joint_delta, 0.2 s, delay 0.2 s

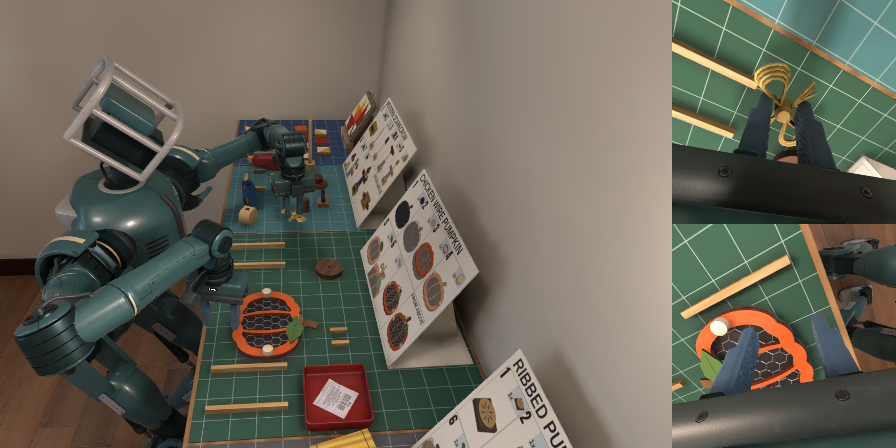R joints 128 55 -106 126 -63 90 -25, 332 -198 107, 0 0 -100, -100 -6 0, 49. L joints 97 62 -74 121 -75 108 3, 362 253 98, 0 1 -100, 85 52 1, 22. Torso joints 253. Base. Camera 683 -907 863, -14 82 -55, 98 19 4

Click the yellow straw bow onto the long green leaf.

R499501499501499499500500 L541307432416495449471478 T501
